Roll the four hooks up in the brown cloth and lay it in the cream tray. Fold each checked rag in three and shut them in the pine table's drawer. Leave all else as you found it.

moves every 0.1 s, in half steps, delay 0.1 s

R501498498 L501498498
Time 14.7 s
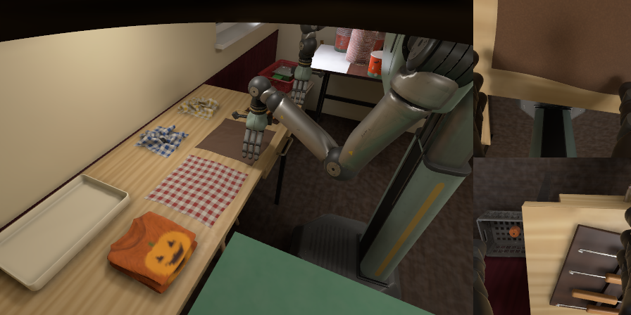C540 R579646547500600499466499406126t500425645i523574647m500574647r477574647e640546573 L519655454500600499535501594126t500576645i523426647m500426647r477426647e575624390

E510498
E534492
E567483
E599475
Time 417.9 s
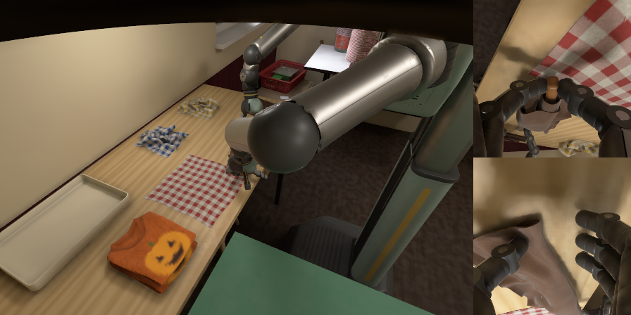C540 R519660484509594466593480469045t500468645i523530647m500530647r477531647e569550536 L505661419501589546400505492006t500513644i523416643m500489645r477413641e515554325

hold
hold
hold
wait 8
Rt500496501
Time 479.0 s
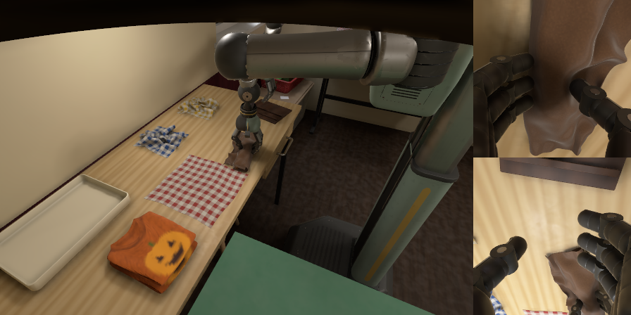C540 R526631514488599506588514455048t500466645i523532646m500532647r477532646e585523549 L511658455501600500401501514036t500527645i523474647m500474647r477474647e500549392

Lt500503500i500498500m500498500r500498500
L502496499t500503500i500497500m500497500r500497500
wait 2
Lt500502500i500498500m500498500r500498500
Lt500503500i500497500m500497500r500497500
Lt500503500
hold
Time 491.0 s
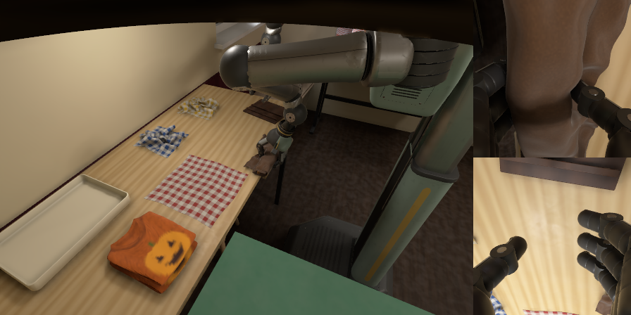C540 R526631514488599506588514455048t500466645i523532646m500532647r477532646e585523549 L530665445471594515415467540028t500523644i523478646m500478646r477479646e503556396

Lt500500501i500500501
Lt500501501
Lt500500501
L503500498499500503500t500496499i500502500m500502500r500502500
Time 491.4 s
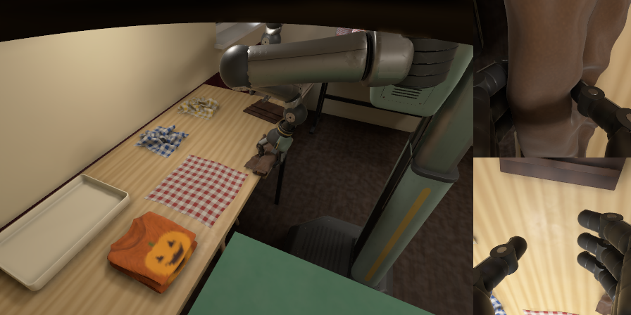C540 R526631514488599506588514455048t500466645i523532646m500532647r477532646e585523549 L530665445471594515415467540028t500524644i523478646m500478646r477479646e503556396

L505500497501500506500m500503500
L507500496504500507500t500495498i500503499r500503500e504500514
L507500496504500507500t500495499m500503500e503502512
L505500497504500507500
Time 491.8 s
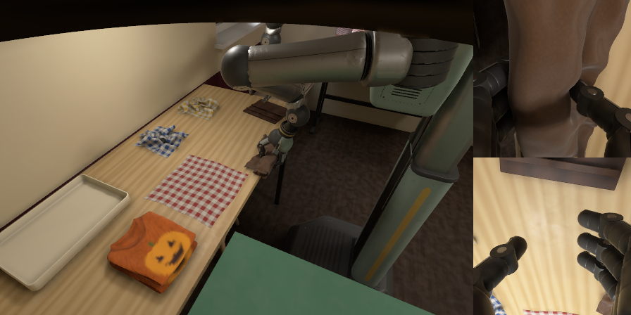C540 R526631514488599506588514455048t500466645i523532646m500532647r477532646e585523549 L531665445467593516416464540025t500523644i523480646m500480646r477481646e503557399

L507500496503500510500i500502500
L507500496503500510500t500496499m500503500r500502500
L507500496506500510500i500502500
L509500495506500510500
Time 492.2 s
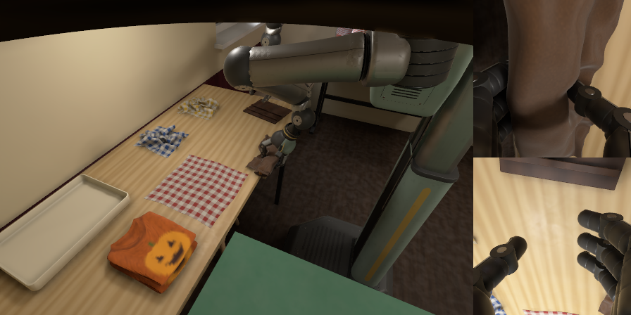C540 R526631514488599506588514455048t500466645i523532646m500532647r477532646e585523549 L532666445461590518418457539021t500520644i523482646m500481646r477482646e505559402

L509500495505500513500t500497500i500502500m500503500r500502500
L509500495506500515500e524518544
L510500497508500514500t500497500e527514549
L506500499505500509500t500496499i500502500m500503499r500502500
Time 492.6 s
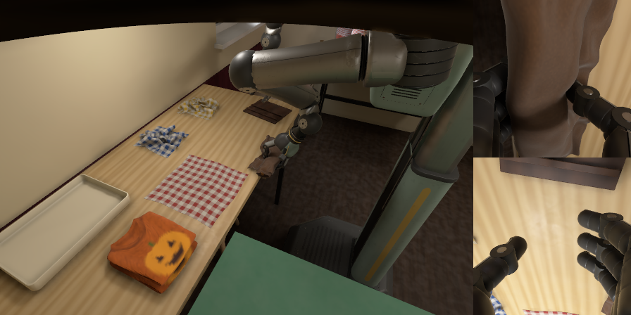C540 R526631514488599506588514455048t500466645i523532646m500532647r477532646e585523549 L533666444453586522423448537017t500518644i523484646m500483646r477484646e508563409

Lr500502500
Li500502500r500502500
Lt500497500m500502500r500502500
hold
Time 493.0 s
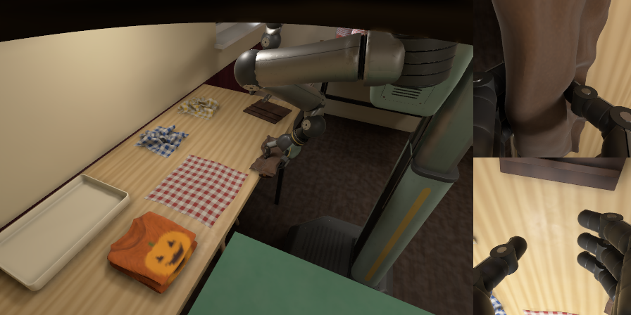C540 R526631514488599506588514455048t500466645i523532646m500532647r477532646e585523549 L533666444450583524425445536013t500516643i523485646m500485646r477485646e511564413

Li500501500m500502500
Lt500497499i500502499r500502499
Lt500496499i500502500m500502500
Lr500503500
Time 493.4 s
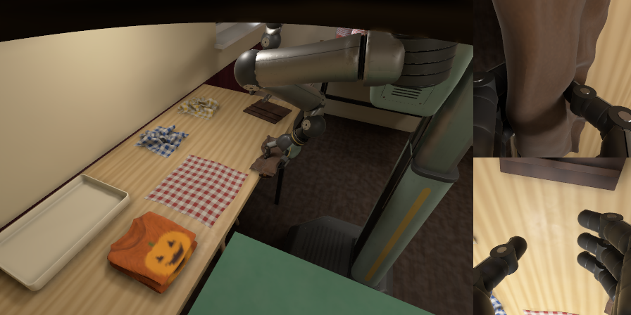C540 R526631514488599506588514455048t500466645i523532646m500532647r477532646e585523549 L533666444450583524425445536011t500516644i523486646m500487646r477486646e511564413

Lr500502500
Li500502500
Lt500496499m500502500r500502500
hold
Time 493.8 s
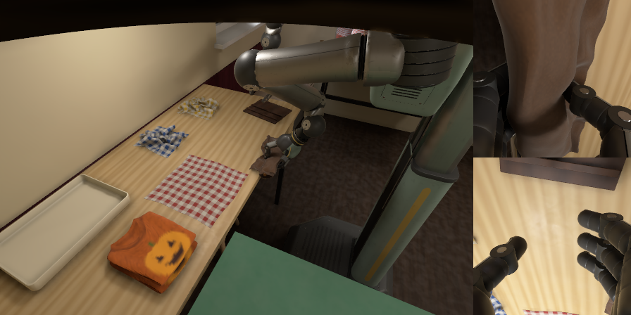C540 R526631514488599506588514455048t500466645i523532646m500532647r477532646e585523549 L533666444450583524425444536010t500515644i523487646m500487646r477488646e511564413

hold
Lt500497500
Lt500498500m500501500
Lt500499500r500499500
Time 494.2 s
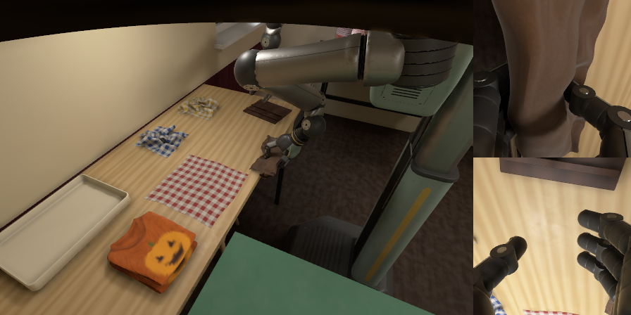C540 R526631514488599506588514455048t500466645i523532646m500532647r477532646e585523549 L533666444450583524425444536009t500515644i523488646m500488646r477489646e511564413

hold
R501498497 Li500500501
Lt500500501m500500499
hold
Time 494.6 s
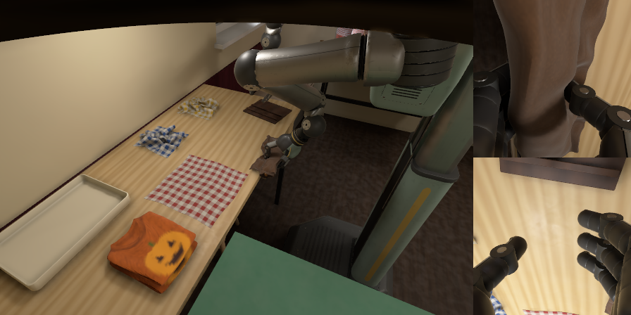C540 R526631514488599506588514455048t500466645i523532646m500532647r477532646e585523549 L533666444450583524425444536009t500515644i523488646m500488647r477488646e511564414

hold
hold
Lm500500501
Lt500498499i500501499m500502500r500502500
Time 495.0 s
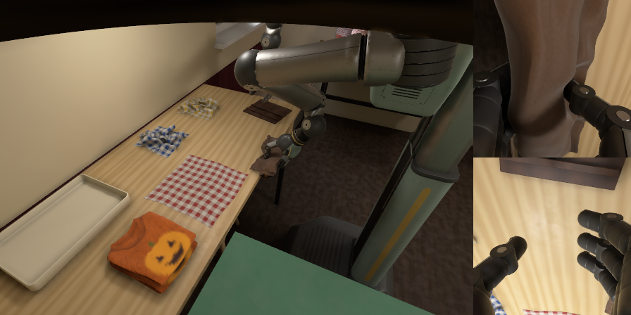C540 R526631514488599506588514455048t500466645i523532646m500532647r477532646e585523549 L533666444450583524425444536010t500516645i523488647m500488646r477488646e511564414

L502498499t500495498i500502498m500503499r500503499e505490509
L503498498i500503499m500503499e507484517
L505496497e505482516
Le504482514
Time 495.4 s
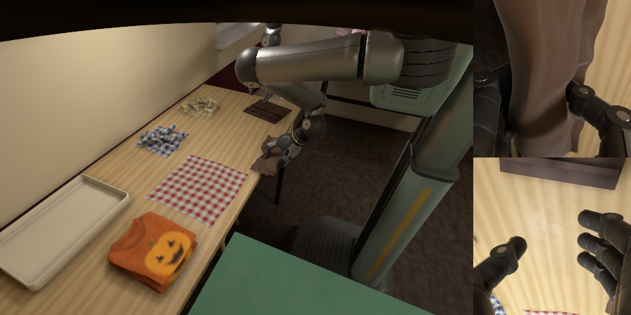C540 R526631514488599506588514455048t500466645i523532646m500532647r477532646e585523549 L533666444450583524425444536008t500515644i523489646m500488646r477489646e512563416

L505496497e505486513
L504494495e504482514
L502494496e507480517
L502494499e506480515
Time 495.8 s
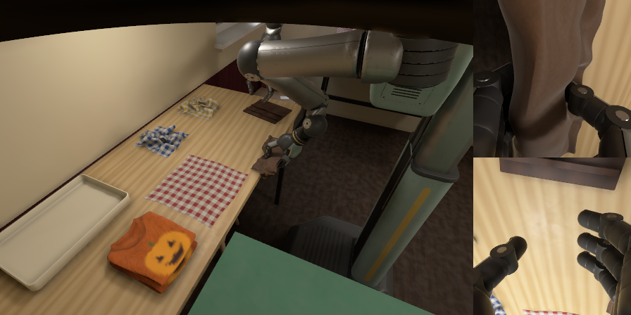C540 R526631514488599506588514455048t500466645i523532646m500532647r477532646e585523549 L534665444450583524425445536007t500513644i523490646m500488646r477490646e513560420

L502490499e508480514
L503488498e505478513
L502488496e504478511
L501484497t500497499r500502500e507476512
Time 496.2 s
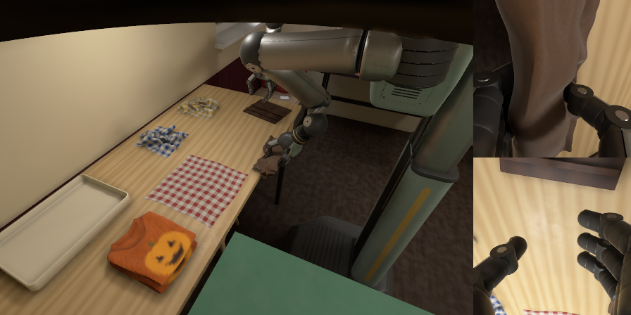C540 R526631514488599506588514455048t500466645i523532646m500532647r477532646e585523549 L534663444450583524425444536006t500513644i523490646m500489646r477490646e515556424

L501484497
L498482501
L494482501m500503499
L490486503
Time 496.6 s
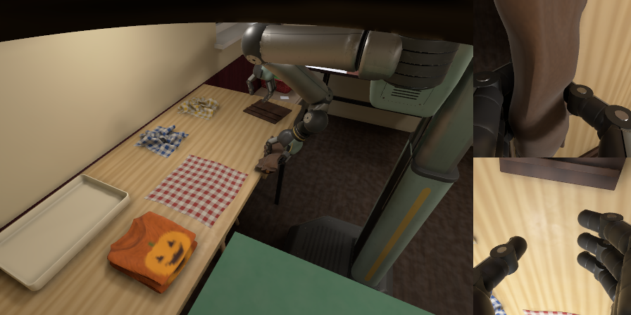C540 R526631514488599506588514455048t500466645i523532646m500532647r477532646e585523549 L534660444450583524425445536006t500513644i523490646m500489646r477490646e515551426

L487488505
L482490508
L477490511
L475492512e478490459
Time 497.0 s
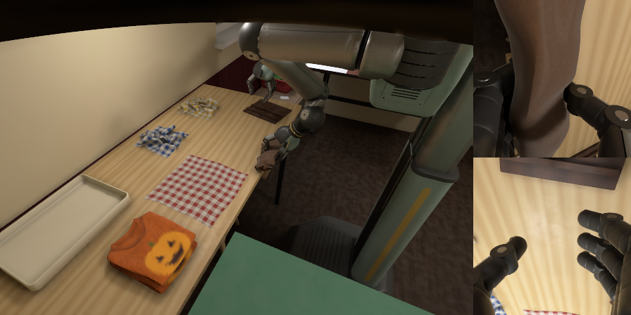C540 R526631514488599506588514455048t500466645i523532646m500532647r477532646e585523549 L530658446450583524425445536006t500513644i523490646m500489646r477490646e512546421

L475494512
L474496511
L480498509e484496470
L487498505e486504473
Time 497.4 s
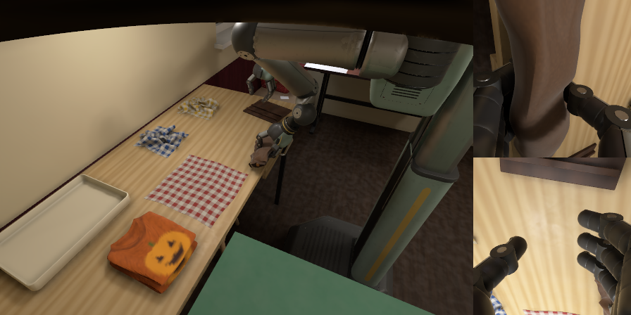C540 R526631514488599506588514455048t500466645i523532646m500532647r477532646e585523549 L523657449450583524425445536006t500513644i523490646m500489646r477490646e508545414

L494498501e493504483
Re496498498 Le497500490
L502496499501500502500
hold
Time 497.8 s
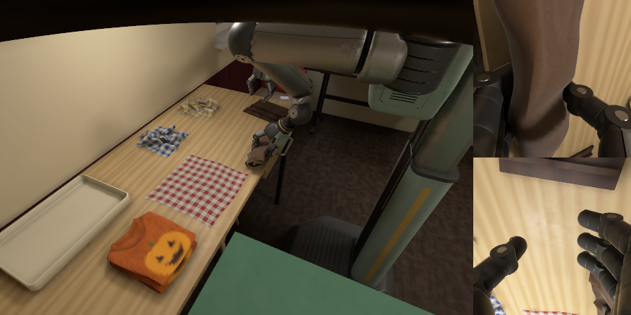C540 R526631514488599506588514455048t500466645i523532646m500532647r477532646e585523549 L522657450450583524425445536006t500513644i523490646m500489646r477490646e507546413

hold
hold
hold
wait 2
L497492499
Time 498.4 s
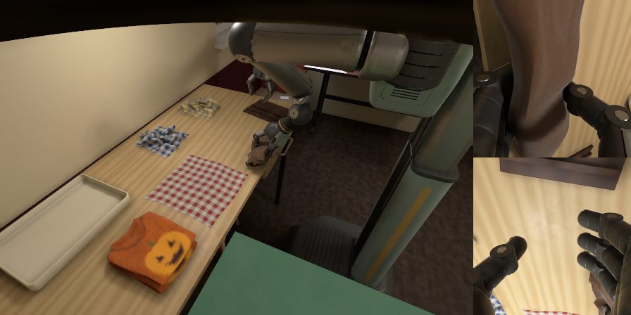C540 R526631514488599506588514455048t500466645i523532646m500532647r477532646e585523549 L522657450450583524425444536006t500513644i523490646m500489646r477490646e507546413

L488488500
L484484500e486486473
L482482501e486492464
L478480502e482498457
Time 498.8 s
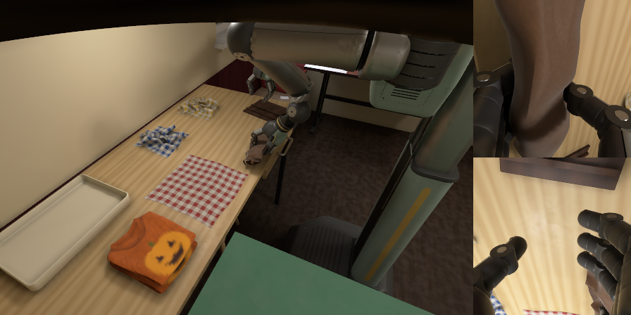C540 R526631514488599506588514455048t500466645i523532646m500532647r477532646e585523549 L520655450450583524425444536006t500513644i523490646m500489646r477490646e506544410

L475480501e484492461
L475476501501500502500e488482468
L474472504e487478470
L474478504e488490460
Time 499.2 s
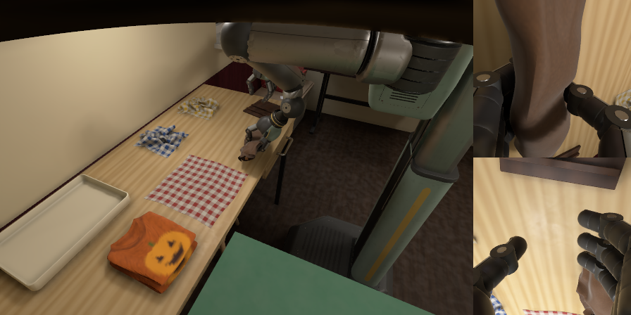C540 R525630514488599506588514455048t500466645i523532646m500532647r477532646e585523549 L514650451449583525425444536006t500513644i523490646m500489646r477490646e503542403

L473478502e486500453
L472474503e489494458
L470474501e492484467
L472474503501500502500e493480476
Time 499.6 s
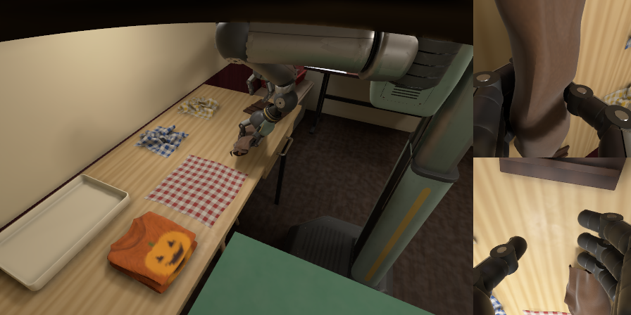C540 R526631514488599506588514455048t500466645i523532646m500532647r477532646e585523549 L507645452449583525425444535006t500513644i523490646m500489646r477490646e500538393

L474474504e494482478
L476476503
L476480503
L478478502
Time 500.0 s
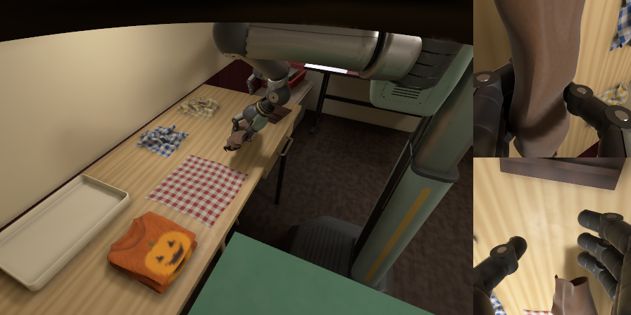C540 R526631514488599506588514455048t500466645i523532646m500532647r477532646e585523549 L501640453449582525426443535006t500513644i523490646m500489646r477490646e500535388

L479480501
L484484500
L487486501499500503500
hold
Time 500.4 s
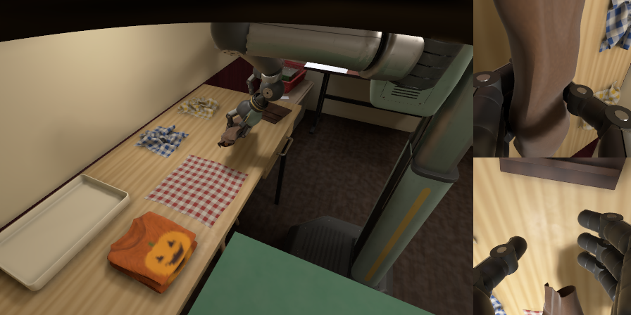C540 R526631514488599506588514455048t500466645i523532646m500532647r477532646e585523549 L496637453449582525426443535006t500513644i523490646m500489646r477490646e500532385

L500496500500500500500
hold
hold
hold
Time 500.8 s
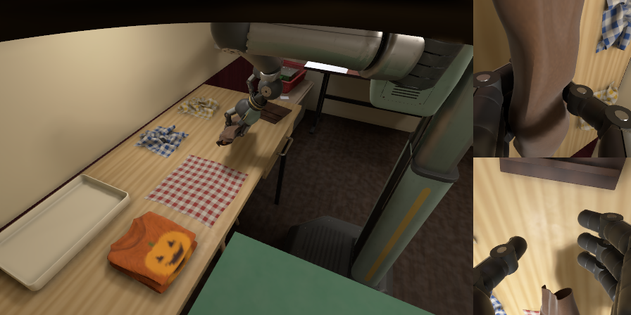C540 R526631514488599506588514455048t500466645i523532646m500532647r477532646e585523549 L495636453448582525426443536006t500513644i523490646m500489646r477490646e500532385

hold
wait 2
L491498484
L480498470
L472498461
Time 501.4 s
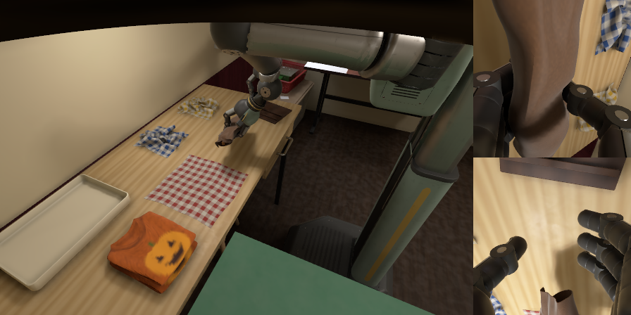C540 R526631514488599506588514455048t500466645i523532646m500532647r477532646e585523549 L494636451448582525426443535006t500513644i523490646m500489646r477490646e500532384

L469496456
L465496453e500514421
L461496449e506518408
L459498445e511512412
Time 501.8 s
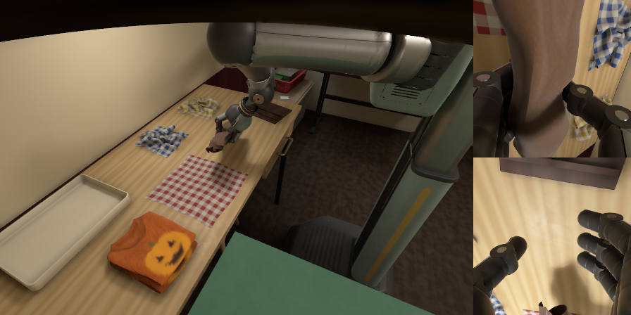C540 R526631514488599506588514455048t500466645i523532646m500532647r477532646e585523549 L486636442448582525426443536006t500513644i523490646m500489646r477490646e499533369

L458498441e516516409
L456496440e525526404
L453496437e525516413
L452498435
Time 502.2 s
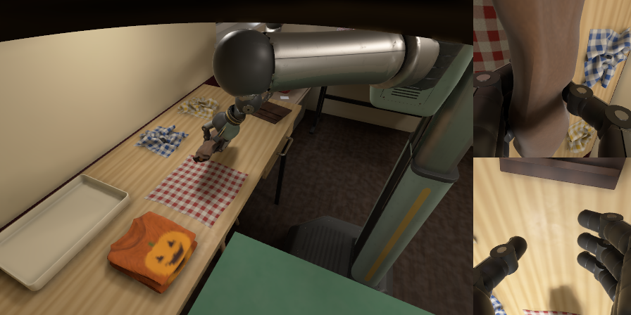C540 R526631514488599506588514455048t500466645i523532646m500532647r477532646e585523549 L476636429449582525426443535006t500513644i523490646m500489646r477490646e503536348

L450496434
L449496433e535518429
L451496433e534518436
L450498432e534510447
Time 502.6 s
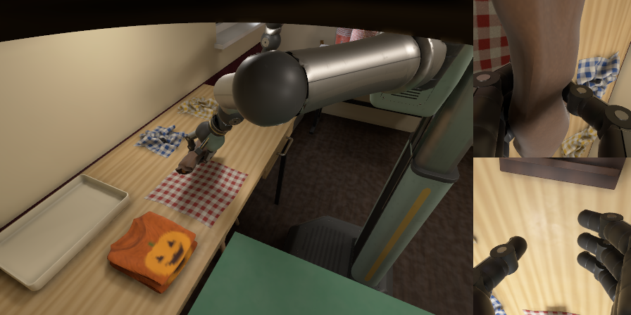C540 R526631514488599506588514455048t500466645i523532646m500532647r477532646e585523549 L465636414449582525426443536006t500513644i523490646m500489646r477490646e510539331

L449496433
L451498433
L450496434
L451496436
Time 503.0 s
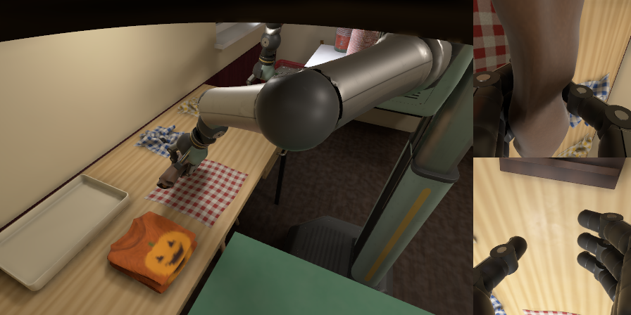C540 R525631514488599506588514455048t500466645i523532646m500532647r477532646e585523549 L452635398449582526426443535006t500513644i523490646m500489646r477490646e519541319

L455496439
L456496440
L457496442
L460496447498498501500
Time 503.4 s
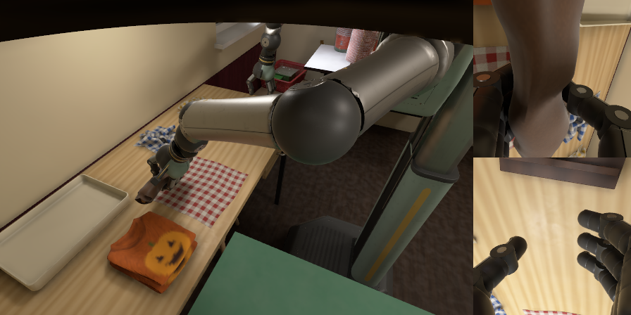C540 R525631514488599506588514455048t500466645i523532646m500532647r477532646e585523549 L443635386449582526426443535006t500513644i523490646m500489646r477490646e522541315

L461496449
L466496455
L470494457
L473494462e493496504
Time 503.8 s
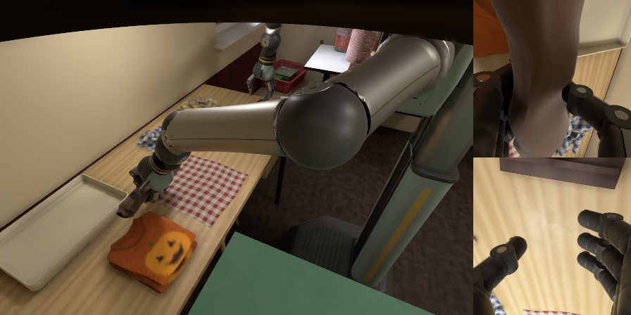C540 R525631514488599506588514455048t500466645i523532646m500532647r477532646e585523549 L433635374448582525426443535006t500513644i523490646m500489646r477490646e524542314

L477496469e491496508
L488496484e494498506
hold
L503496501
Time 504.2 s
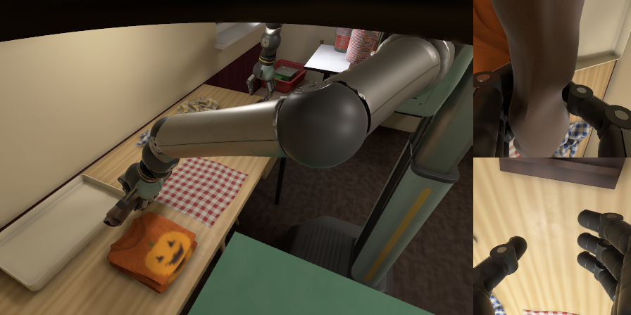C540 R525631514488599506588514455048t500466645i523532646m500532647r477532646e585523549 L430635369448582525426443535006t500513644i523490646m500489646r477491646e524541314

hold
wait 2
L504496502
hold
L504496502
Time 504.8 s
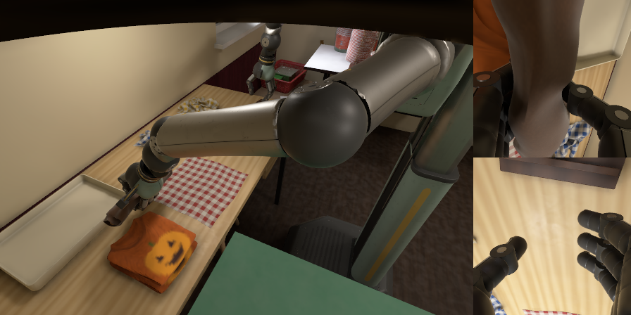C540 R525631514488599506588514455048t500466645i523532646m500532647r477532646e585523549 L430635370448582525426443535006t500513644i523490646m500489646r477491646e524541314

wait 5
B502501500
B503502500
B504503500
B505504500
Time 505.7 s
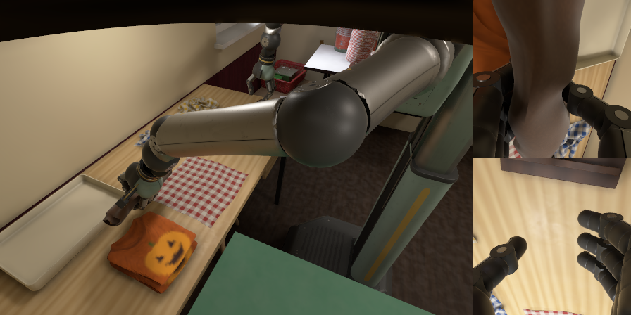C540 R525631514488599506588514455048t500466645i523532646m500532647r477532646e584523549 L430635370448582525426443535006t500513644i523490646m500489646r477491646e523541314

B507505500
B507505500
B508505500
B508505500
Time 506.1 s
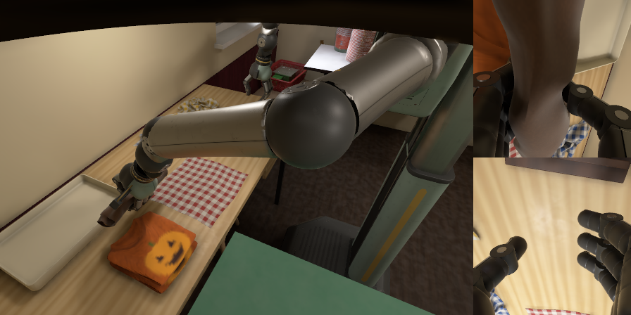C540 R521631513488599506588514455048t500466645i523532646m500532647r477532646e581523548 L426635369448582525426443535006t500513644i523490646m500489646r477491646e520541313

B508506500
B508506500
B509506500
B508505500
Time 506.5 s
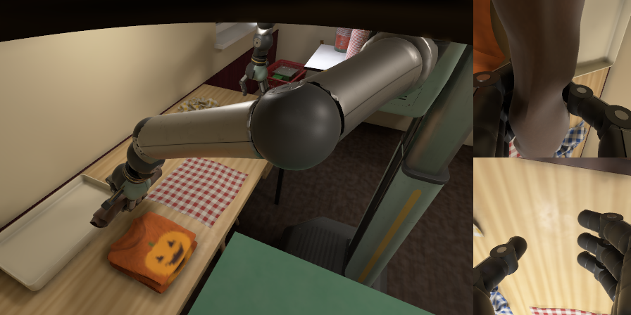C540 R517631512488599506588514455048t500466645i523532646m500532647r477532646e575523547 L421635368448582525426443535006t500513644i523490646m500489646r477491646e514541312

B508505500
B507505500
B506504500
B506504500
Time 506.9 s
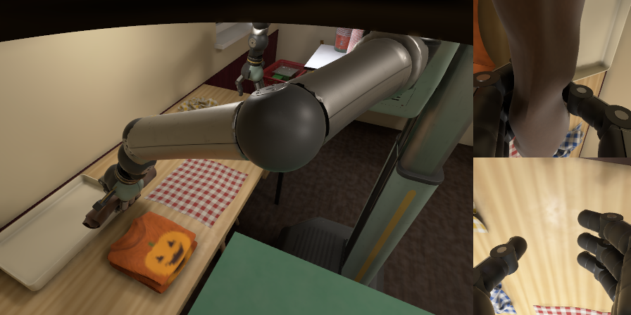C540 R513631512488599506588514455048t500466645i523532646m500532647r477532646e572523547 L418635368448582525426443535006t500513644i523490646m500489646r477491646e511541312

B505503500
B503502500
B502501500
hold
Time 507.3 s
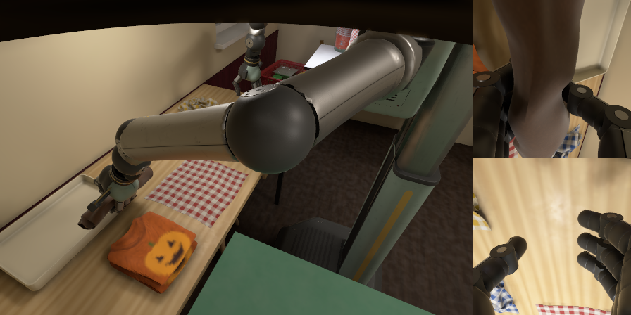C540 R511631511488599506588514455048t500466645i523532646m500532647r477532646e570523547 L415635367448582525426443535006t500513644i523490646m500489646r477491646e509541312

hold
B501501500
B503502500
B505503500
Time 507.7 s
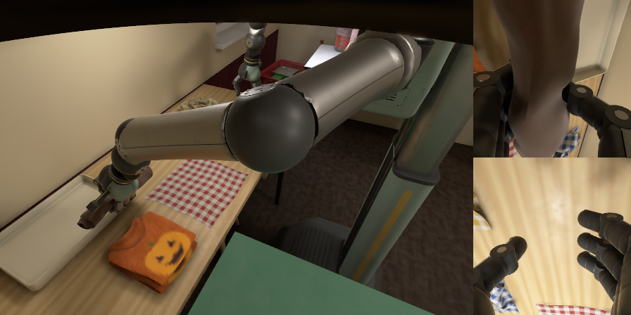C540 R510631512488599506588514455048t500466645i523532646m500532647r477532646e569523547 L415635367448582525426443535006t500513644i523490646m500489646r477491646e508541312

B505504500
B506505500
B507505500
B508505500
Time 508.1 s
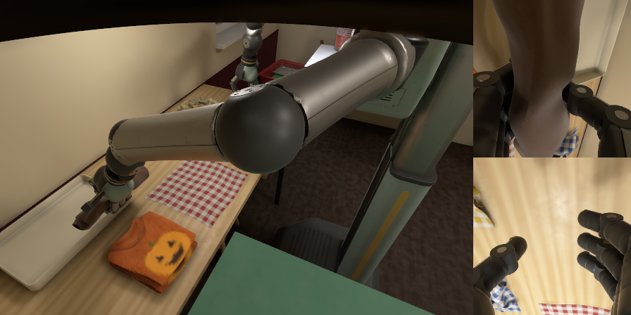C540 R507631511488599506588514455048t500466645i523532646m500532647r477532646e567523546 L412635367448582525426443535006t500513644i523490646m500489646r477490646e506541311

B508505500
B508506500
B509506500
B509506500
